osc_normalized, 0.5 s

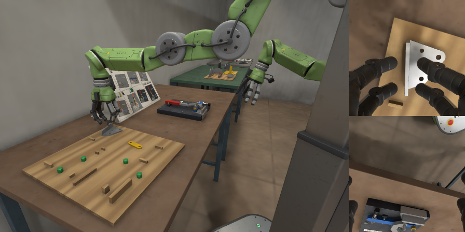R 371 -97 111, 15 31 -94, -91 42 0, 126, tips 18 -74 147, 18 74 147, -18 74 147, -18 -74 147. L 451 583 62, 0 0 -100, -60 -80 0, 23, tips 18 19 146, 18 -19 147, -18 -19 146, -18 19 147. Base. Camera -330 617 391, 84 -38 -39, -40 -91 1

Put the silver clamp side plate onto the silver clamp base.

[0.000, 0.000, 0.000, 0.000, 0.000, 0.000, -1.00, 0.000, 0.000, 0.000, 0.000, 0.000, 0.000, 0.000, 0.000, 0.000, 0.000, 0.000, 0.000, -0.002, -0.011, -0.006, 0.000, 0.000, 0.000, 0.65, 0.000, 0.000, 0.000, 0.000, 0.000, 0.000, 0.000, 0.000, 0.000, 0.000, 0.000, 0.000, 0.000, 0.000, 0.000]
